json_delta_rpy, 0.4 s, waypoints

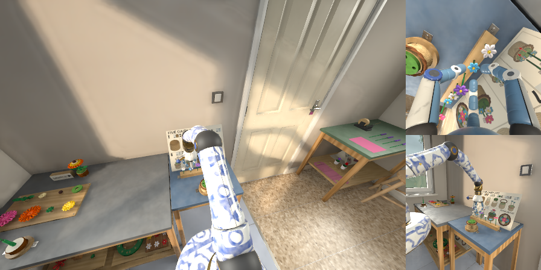R 625 -49 94, 0 0 -100, 99 -11 0, 31, tips 0 -24 146, 20 12 146, -20 11 146. Base. Camera 21 117 811, 74 -32 -59, -39 -92 0

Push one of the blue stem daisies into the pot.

{"arm": {"position": {"x": 0.0, "y": 0.0, "z": -9.2}, "grip": 0.25, "thumb": {"thumb_x": 0.0, "thumb_y": -0.5, "thumb_z": 0.5}, "index": {"index_x": 0.4, "index_y": 0.0, "index_z": 1.2}, "middle": {"middle_x": -0.8, "middle_y": 0.3, "middle_z": 1.1}}, "base": {"forward": 0.3, "left": -0.1, "turn_left": 0.0}}
